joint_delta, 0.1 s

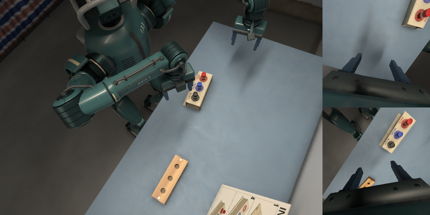R joints 134 27 -107 103 129 -87 102, 381 -74 203, 0 1 -100, 54 84 1, 80. L joints 125 53 -114 96 -69 92 -39, 464 289 141, 0 -1 -100, -98 -20 0, 81. Torso joints 243. Base. Camera 638 -380 907, -35 28 -89, 80 59 -12

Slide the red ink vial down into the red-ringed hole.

done
